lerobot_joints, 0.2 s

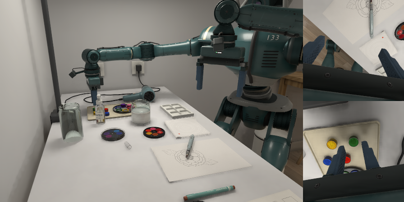R joints 74 63 -70 53 80 -91 19, 493 -574 51, -1 -1 -100, -50 -87 1, 33. L joints 104 11 -88 77 -77 98 -113, 483 4 207, 0 0 -100, 0 -100 0, 110. Torso joints 268. Base. Camera 1094 232 379, -75 -58 -32, -62 79 0
{"right_j1.pos": 74.4, "right_j2.pos": 62.9, "right_j3.pos": -69.6, "right_j4.pos": 53.3, "right_j5.pos": 80.1, "right_j6.pos": -91.2, "right_j7.pos": 18.8, "right_grip.pos": 30, "left_j1.pos": 104.3, "left_j2.pos": 11.1, "left_j3.pos": -87.9, "left_j4.pos": 76.8, "left_j5.pos": -77.3, "left_j6.pos": 97.9, "left_j7.pos": -113.1, "left_grip.pos": 100, "t1.pos": 268.1, "forward.pos": 0.0, "left.pos": 0.0, "turn_left.pos": 0.0}

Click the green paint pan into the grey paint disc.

{"right_j1.pos": 73.0, "right_j2.pos": 62.5, "right_j3.pos": -69.6, "right_j4.pos": 52.5, "right_j5.pos": 80.2, "right_j6.pos": -89.8, "right_j7.pos": 18.5, "right_grip.pos": 30, "left_j1.pos": 104.3, "left_j2.pos": 11.1, "left_j3.pos": -87.9, "left_j4.pos": 76.8, "left_j5.pos": -77.3, "left_j6.pos": 97.9, "left_j7.pos": -113.1, "left_grip.pos": 100, "t1.pos": 268.0, "forward.pos": -0.1, "left.pos": 0.1, "turn_left.pos": 0.0}
